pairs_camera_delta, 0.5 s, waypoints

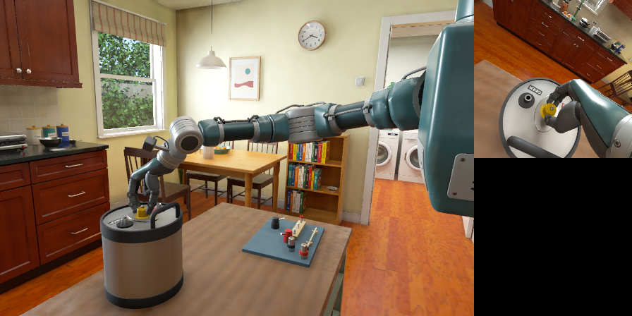R -238 127 768, -9 99 6, -89 -11 45, 21, tips 15 29 124, 25 64 126, 7 65 125, -10 41 58, -21 40 52. Base. Camera 1310, 2 -98 -19

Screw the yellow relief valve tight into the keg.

position x=+0 y=+0 z=-1 rotation rx=-0.9 ry=+38.2 rz=+7.3 grip=-15 thumb thumb_x=+1 thumb_y=+5 thumb_z=-1 index index_x=-1 index_y=-4 index_z=-1 middle middle_x=+0 middle_y=-3 middle_z=-1 ring ring_x=-1 ring_y=+2 ring_z=-2 little little_x=+0 little_y=+2 little_z=-2 | base forward=+0 left=+0 turn_left=+0.0
